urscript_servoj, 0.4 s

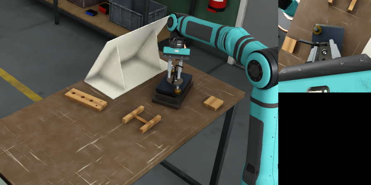R joints 31 8 97 14 100 29, 582 -251 929, -24 42 -88, 87 49 0, 30. Camera -39 1036 1831, 43 -70 -58, -83 -56 6
servoj([0.5401, 0.1328, 1.6937, 0.2420, 1.7495, 0.5075])
rq_move(186)

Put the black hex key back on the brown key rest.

servoj([0.6076, 0.1378, 1.7293, 0.4269, 1.7433, 0.7279])
